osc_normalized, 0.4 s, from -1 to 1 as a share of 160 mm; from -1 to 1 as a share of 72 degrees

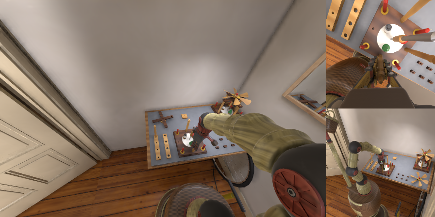R 383 -20 126, 0 0 -100, 68 -73 0, 15. Base. Camera 54 193 825, 69 1 -72, 2 -100 0

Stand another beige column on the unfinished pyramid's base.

[0.001, 0.002, -0.025, -0.001, 0.001, 0.021, 1.00, 0.000, 0.000, 0.000]
